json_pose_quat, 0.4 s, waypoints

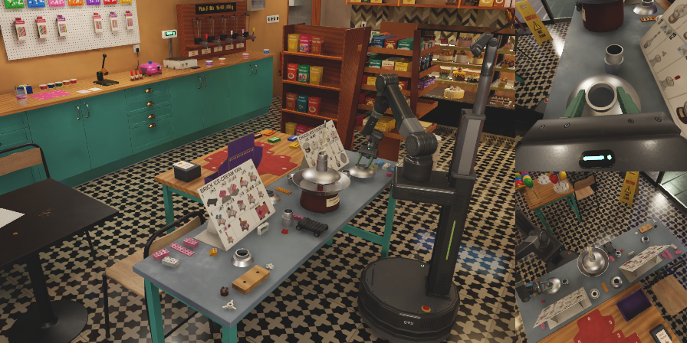R 347 -247 82, 28 77 -58, 94 -34 0, 57. Base. Camera 262 2199 1093, 26 -87 -41, -96 -29 0
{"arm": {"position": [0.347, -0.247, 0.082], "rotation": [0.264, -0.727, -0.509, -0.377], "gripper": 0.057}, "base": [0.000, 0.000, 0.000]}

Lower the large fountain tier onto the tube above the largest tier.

{"arm": {"position": [0.331, -0.224, 0.187], "rotation": [0.264, -0.726, -0.510, -0.378], "gripper": 0.047}}
